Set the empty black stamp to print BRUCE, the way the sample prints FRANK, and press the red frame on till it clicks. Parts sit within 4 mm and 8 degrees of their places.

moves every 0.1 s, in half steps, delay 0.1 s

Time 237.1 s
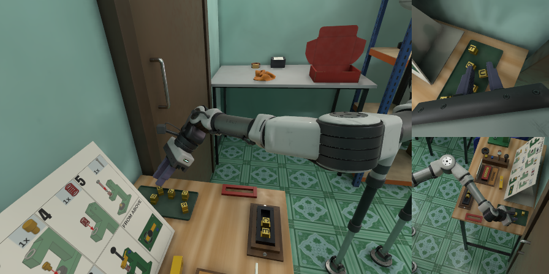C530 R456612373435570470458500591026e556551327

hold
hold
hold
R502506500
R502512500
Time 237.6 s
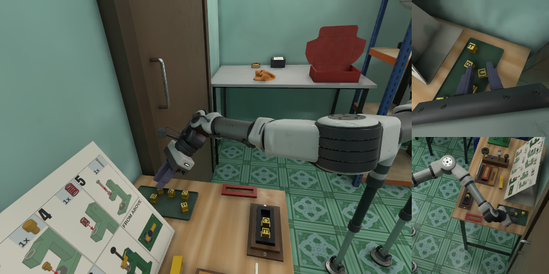C530 R457613373435570470458500591026e556552327

R502518500
R500520500
R500518500
R500512500
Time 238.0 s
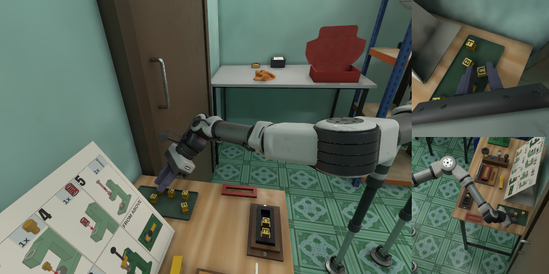C530 R457617373435570470458500591026e556554327

hold
hold
R500500500500500500474
hold
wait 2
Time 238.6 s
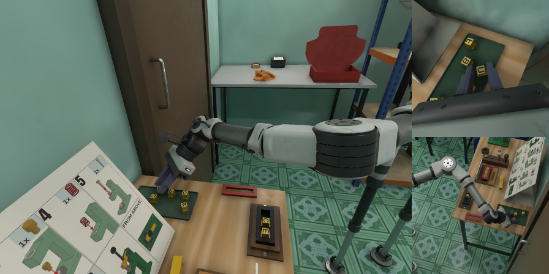C530 R457617373435569470458500591019e556554327

hold
hold
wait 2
R500478500
R504452498
